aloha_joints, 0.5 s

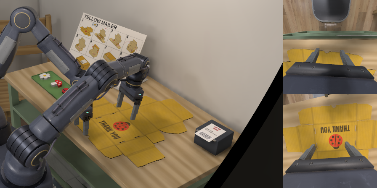R joints -12 60 8 53 -21 87 29, 570 -69 99, -22 1 -97, 8 100 0, 100. L joints -34 42 0 106 -24 46 49, 384 -12 52, 0 0 -100, 7 100 0, 70. Torso joints 462. Base. Camera -441 -1342 1161, 56 65 -51, 78 -62 7
[-0.600, 0.733, 0.005, 1.854, -0.413, 0.802, 0.860, 0.64, -0.214, 1.040, 0.144, 0.922, -0.365, 1.518, 0.508, 0.91, 0.462, 0.000, 0.000, 0.000]

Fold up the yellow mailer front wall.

[-0.591, 0.785, -0.010, 1.852, -0.429, 0.744, 0.865, 0.64, -0.227, 1.334, 0.127, 0.598, -0.359, 1.565, 0.483, 0.91, 0.462, 0.000, 0.000, 0.000]
